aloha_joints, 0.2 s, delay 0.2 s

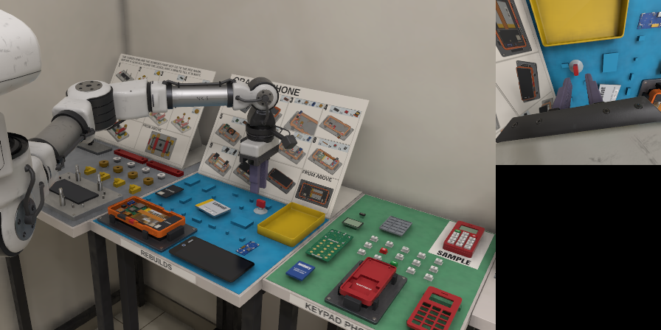R joints -34 100 90 80 -101 -91 37, 826 -66 69, 0 -1 -100, -99 -12 1, 26. Torso joints 553. Base. Camera -25 -634 550, 75 53 -39, 59 -81 3
[-0.600, 1.754, 1.575, 1.401, -1.762, -1.593, 0.647, 0.24, 0.553, 0.000, 0.000, 0.000]

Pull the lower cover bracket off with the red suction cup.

[-0.577, 1.719, 1.588, 1.389, -1.730, -1.575, 0.697, 0.24, 0.553, 0.000, 0.000, 0.000]
